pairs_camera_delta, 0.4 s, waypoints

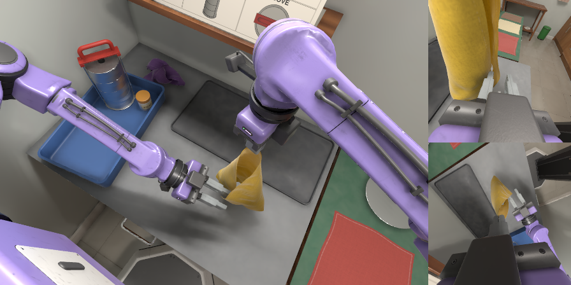R 76 3 464, -4 45 89, -71 62 -34, 1. L 22 144 639, 83 49 27, -36 83 -43, 27. Base. Camera 798, 4 -45 -89

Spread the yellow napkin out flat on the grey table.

R: position x=+0 y=+0 z=+0 grip=-1 | L: position x=+2 y=+1 z=+4 rotation rx=+0.0 ry=+0.4 rz=+0.9 grip=-13 | base forward=+0 left=+0 turn_left=+0.0
